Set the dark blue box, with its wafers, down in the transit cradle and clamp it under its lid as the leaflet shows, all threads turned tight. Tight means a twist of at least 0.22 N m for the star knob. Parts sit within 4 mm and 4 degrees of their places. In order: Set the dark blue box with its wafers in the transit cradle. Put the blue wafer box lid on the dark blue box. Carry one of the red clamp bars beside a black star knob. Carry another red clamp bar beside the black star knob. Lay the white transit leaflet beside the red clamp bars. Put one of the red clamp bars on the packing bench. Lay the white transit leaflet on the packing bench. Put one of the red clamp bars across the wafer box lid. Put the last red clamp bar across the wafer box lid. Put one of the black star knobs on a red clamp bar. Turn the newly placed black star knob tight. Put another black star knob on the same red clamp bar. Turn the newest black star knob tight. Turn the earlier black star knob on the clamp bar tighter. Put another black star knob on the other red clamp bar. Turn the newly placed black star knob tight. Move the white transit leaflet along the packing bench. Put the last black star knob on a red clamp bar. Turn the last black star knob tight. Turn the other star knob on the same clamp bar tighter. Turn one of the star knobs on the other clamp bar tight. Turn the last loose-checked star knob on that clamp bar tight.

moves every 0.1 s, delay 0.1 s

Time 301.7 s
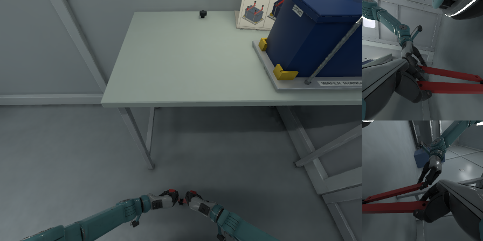C555 R513697283482577561407466515012t516529624i516567625m506545562e574608226 L489697284534575558406531515013t514473624i515435625m506455562e426606236 E500555

L500499500
hold
hold
hold
hold
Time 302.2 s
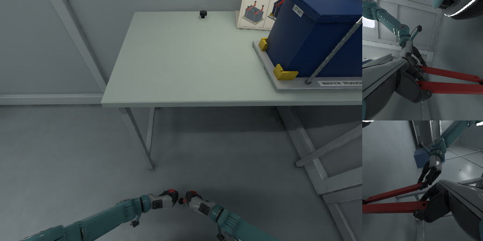C555 R513697283482577561407466515012t516529624i516567625m506545562e574608226 L489697284533575558406530515013t514473624i515435625m506455562e426606236 E500555

hold
hold
hold
hold
hold
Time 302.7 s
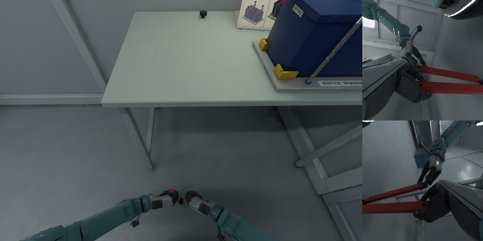C555 R513697283482577561407466515012t516529624i516567625m506545562e574608226 L489697284533575558406530515013t514473624i515435625m506455562e426606236 E500555

hold
hold
hold
hold
hold
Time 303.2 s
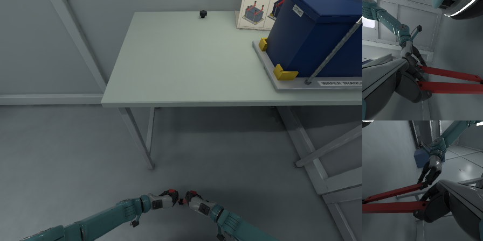C555 R513697283482577561407466515012t516529624i516567625m506545562e574608226 L489697284533575558406530515013t514473624i515435625m506455562e426606236 E500555

hold
hold
hold
hold
hold
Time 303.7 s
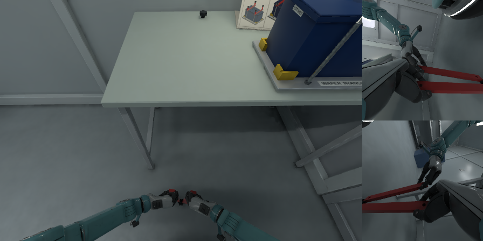C555 R513697283482577561407466515012t516529624i516567625m506545562e574608226 L489697284533575558406530515013t514473624i515435625m506455562e426606236 E500555

hold
hold
hold
hold
hold
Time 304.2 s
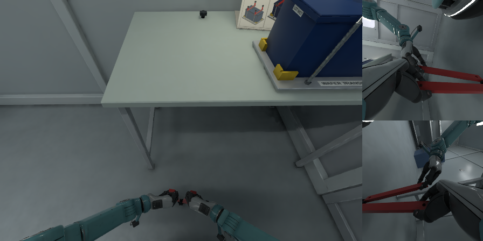C555 R513697283482577561407466515012t516529624i516567625m506545562e574608226 L489697284533575558406530515013t514473624i515435625m506455562e426606236 E500555

hold
hold
hold
hold
hold
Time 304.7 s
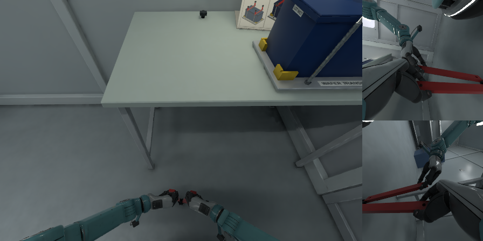C555 R513697283482577561407466515012t516529624i516567625m506545562e574608226 L489697284533575558406530515013t514473624i515435625m506455562e426606236 E500555

hold
hold
hold
hold
hold
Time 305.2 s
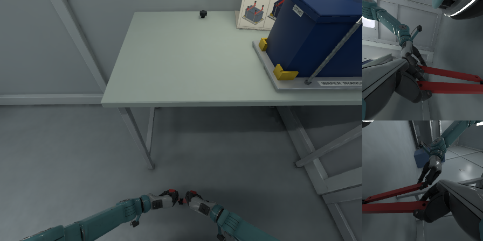C555 R513697283482577561407466515012t516529624i516567625m506545562e574608226 L489697284533575558406530515013t514473624i515435625m506455562e426606236 E500555

hold
hold
hold
hold
hold
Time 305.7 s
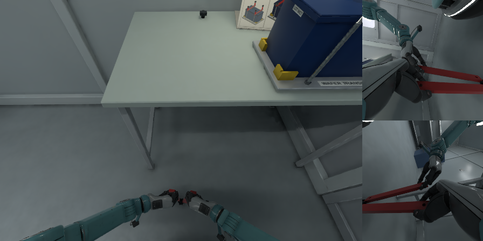C555 R513697283482577561407466515012t516529624i516567625m506545562e574608226 L489697284533575558406530515013t514473624i515435625m506455562e426606236 E500555

R500500500 L500500500
R500502500 L500502500
R500503500 L500503500
R499503500 L500503500
R499503499 L501503500
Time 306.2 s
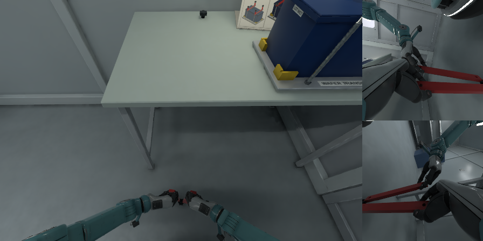C555 R513698283482577561407466515012t516529624i516567625m506545562e573608226 L489698284533575558406530515013t514473624i515435625m506455562e427606236 E500555

R500503499 L501503500
R500504500 L500504500
R500503500 L500503500
R500502500 L500503500
R500502500
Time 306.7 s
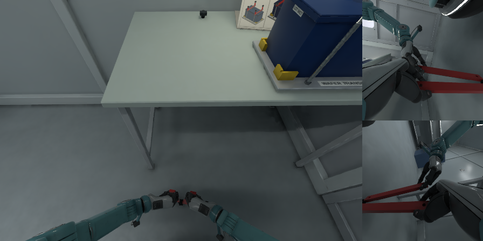C555 R513700282482577561407466515012t516529624i516567625m506545562e570608228 L489700284533575558406530515013t514473624i515435625m506455562e432606238 E500555

L500501499
hold
hold
L500499500
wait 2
R500497500 L500497500
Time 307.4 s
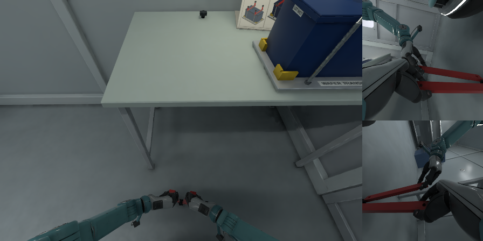C555 R513701283482577561407466515012t516529624i516567625m506545562e569608229 L489701284533575558406530515013t514473624i515435625m506455562e433606238 E500555

R500494500 L500494500
R500493500 L500493500
R500493500 L500493499
R500493500 L501493499
R500493499 L500493500500500499500
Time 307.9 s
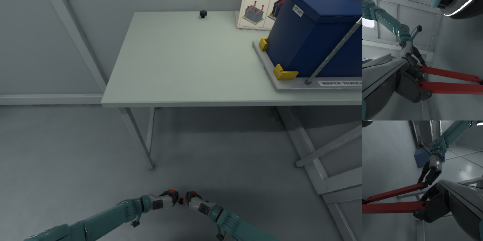C555 R513698283482577561407466515012t516529624i516567625m506545562e573608226 L489698284533575558406530515013t515473624i515435625m506455562e427606236 E500555

R500493499 L500493500
R500492500 L500493500
R500491500 L501491500
R499490500 L500490500
R500489500 L500488499t505483496i503517494
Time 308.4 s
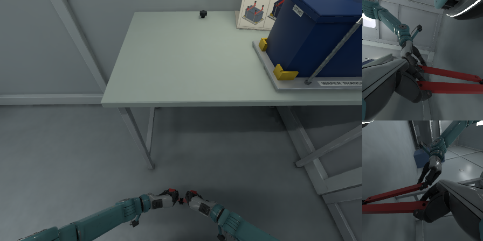C555 R513695282482577561407466515012t516529624i516567625m506545562e577607224 L489694284533575558406530515013t515473624i515435625m506455562e423605235 E500555

R500487500 L500487499
R500486500 L500486500
R500485500 L500485500
R499484500 L500484500
R500484500 L500484500
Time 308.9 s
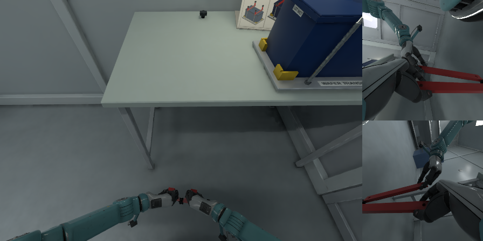C555 R513687283482577561407466515012t516529624i516567625m506545562e583605220 L489687284533575558406530515013t515474624i516436625m506455562e414603233 E500555

R500484499 L500484500
R500483500 L501483500
R499483500 L501483500
R500483500 L500483500
R500483500 L500483500
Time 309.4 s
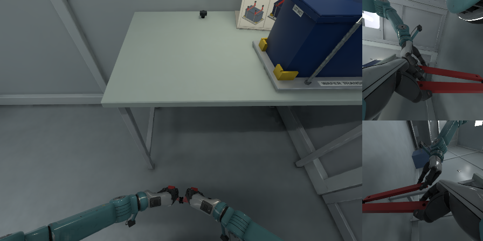C555 R513679282482577561407466515012t516529624i516567625m506545562e588603216 L489678284533575558406530515013t515474624i516436625m506455562e407600233 E500555

R500483500 L500482500
R500483500 L500482500
R499482500 L500483500
R499483500 L500484500
R500484500 L500484500
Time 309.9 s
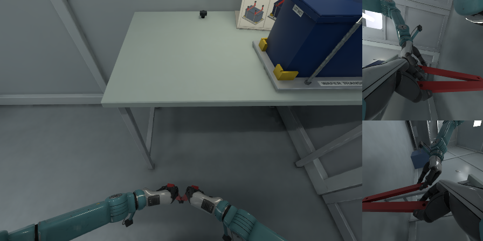C555 R513670282482577561407466515012t517529624i516567625m506545562e592602213 L489670284533575558406530515013t516474625i516436625m506455562e401597233 E500555

R500484500 L501484499
R500485499 L500484500
R500486500 L500485500
R500486500 L500486500
R500487500 L500487500
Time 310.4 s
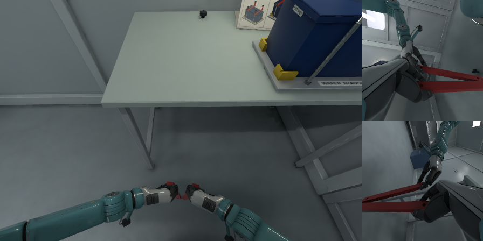C555 R513662282482577561407466515012t517529624i516567625m506545562e595600211 L489662284533575558406531515013t516474625i516436625m506455562e397594234 E500555

R500488500 L500488500
R500490500 L500490500
R500492500 L500492500
R500493500 L501493500
R500492500 L500493500
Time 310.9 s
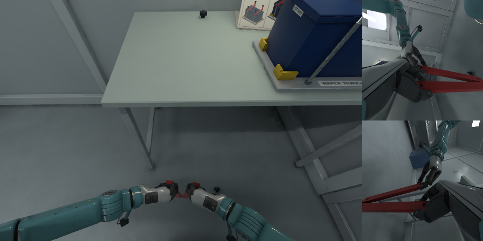C555 R513657282482577561407466515012t517529624i516567625m506545562e596599210 L490657284534575558406531515013t516474625i516436625m506455562e395592235 E500555

R500492500 L500492500t502482496
R499493500 L500493499
R499493500 L500493499
R500493499 L500493500
hold
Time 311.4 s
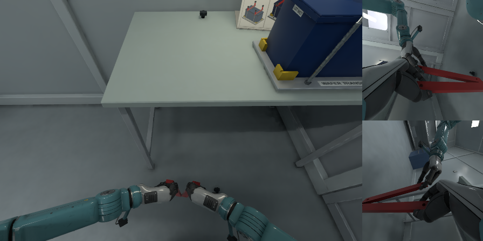C555 R513654282482577561407466515012t517529624i516567625m506545562e597598209 L490654284533575558406531515013t515474625i516436625m506455562e393590236 E500555

R500498500
hold
Rt502517495
hold
R501499499500500500500 L499499500500500500500
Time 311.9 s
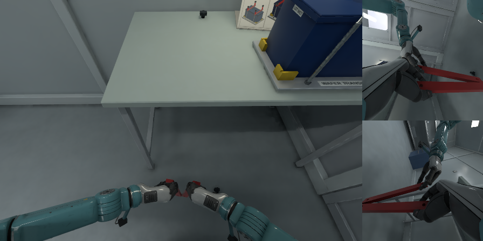C555 R513654283482577561407466515012t516529624i516567625m506545562e597598209 L490653284534575558406531515013t515474625i516436625m506455562e393590236 E500555

R503499499500500499500 L497499500500500501500
R504500499500500498500 L496499500500500502500
R505500499499500497500 L495499501501500503500
R505499499499500496500 L494499501501500504500
R506498499500500496500 L494499501501500504500
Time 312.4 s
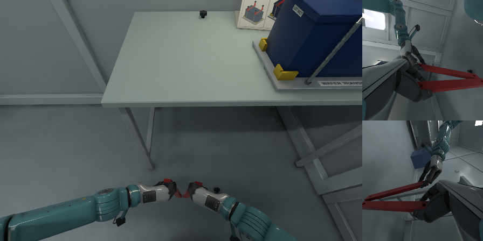C555 R515654282485578561406469516012t517529624i516566625m506545562e598598209 L488653284531575558405527515013t517474625i516436625m506455562e392589237 E500555

R506499499500500496500 L494499501501500503500
R506499499499500496500 L495499501500500503500t501481494i502515495
R505500499499500497500 L495499501500500503500
R504500499499500497500 L496499501501500503500
R503499499t500517495 L496499500501500503500t500483495
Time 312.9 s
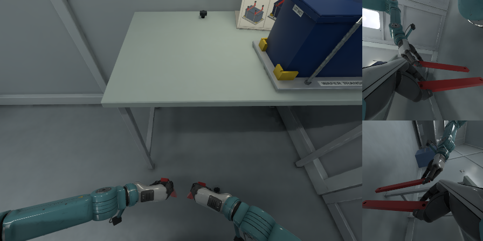C555 R518654282490580560404476516012t518529624i516566625m506545562e599597208 L485653285526577559403521515013t517473625i515436625m506455562e390587238 E500555

R503499499500500498500 L497500500
hold
hold
hold
B502497500
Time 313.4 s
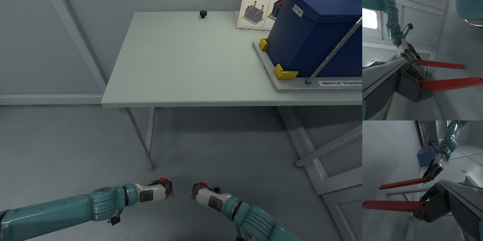C555 R519654281492580560404478516012t517529624i516566625m506545562e599597207 L484653285524577559403519516013t517473625i515436625m506455562e389586239 E500555

B507490500
L500499500 B515479500
B522469500
B528460500
R500499500 L500499500500500501500t500482495i503516495 B533454500
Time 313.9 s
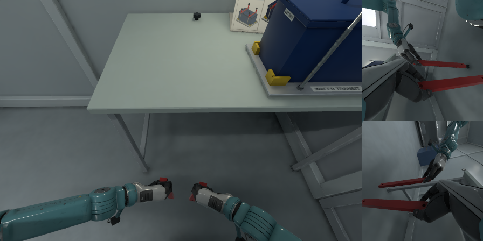C555 R519654281492580560404478516012t517529624i516566625m506545562e597597206 L484653285524577559403519516013t517473625i515436625m506455562e387586237 E500555

B536451500
L500500500 B536450500
Rt499517495 B534451500
B531455500
B527462500
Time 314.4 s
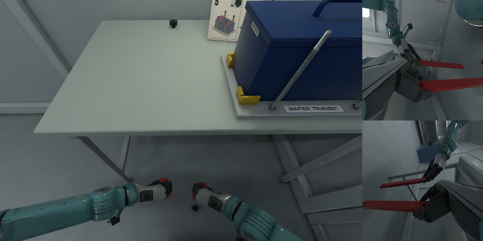C555 R519654281492580559404478516012t517529624i516566625m506545562e597597206 L483653285524577559403518516013t516473625i516436625m506455562e387586237 E500555

B521471500
B514481500
B506491500
hold
hold
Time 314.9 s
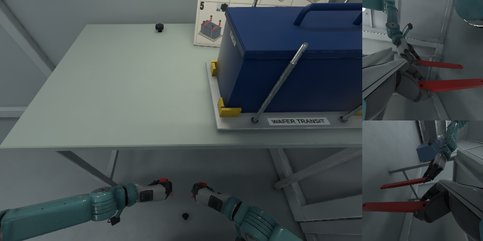C555 R519653281492580560404478516012t516529624i516566625m506545562e599597207 L483653285524577559403518516013t516473625i516436625m506455562e389586239 E500555

hold
hold
hold
R498506499500499500500 L497504495500499500500
R496512497500497499500 L494509491500497501500
